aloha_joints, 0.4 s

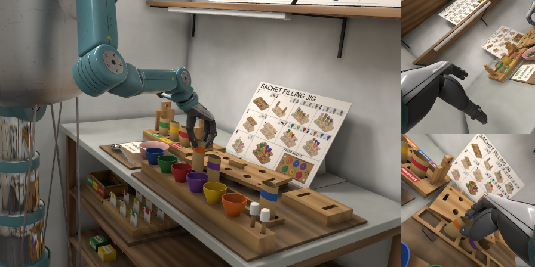R joints -42 17 30 120 14 -53 32, 202 -489 121, 0 0 -100, 76 -65 0, 13, tips 15 33 123, 21 60 125, 4 62 124. L joints 17 31 -28 97 81 -41 -50, 464 101 231, 27 -44 -86, -45 73 -51, 96, tips 15 12 123, 21 -106 124, 4 -106 125. Torso joints 523. Base. Camera -1029 -821 495, 93 25 -26, 28 -96 7
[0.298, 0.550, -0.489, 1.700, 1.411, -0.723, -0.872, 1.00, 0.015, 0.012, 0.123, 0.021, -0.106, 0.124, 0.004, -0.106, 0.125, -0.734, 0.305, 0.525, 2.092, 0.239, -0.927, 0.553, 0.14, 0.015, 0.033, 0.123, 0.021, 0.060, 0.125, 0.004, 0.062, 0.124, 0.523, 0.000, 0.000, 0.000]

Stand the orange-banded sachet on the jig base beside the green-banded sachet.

[0.298, 0.550, -0.489, 1.701, 1.410, -0.723, -0.870, 1.00, 0.015, 0.012, 0.123, 0.021, -0.106, 0.124, 0.004, -0.106, 0.125, -0.595, 0.349, 0.453, 2.292, 0.174, -1.245, 0.644, 0.01, 0.016, 0.039, 0.122, 0.021, 0.056, 0.123, 0.004, 0.060, 0.124, 0.523, 0.000, 0.000, 0.000]
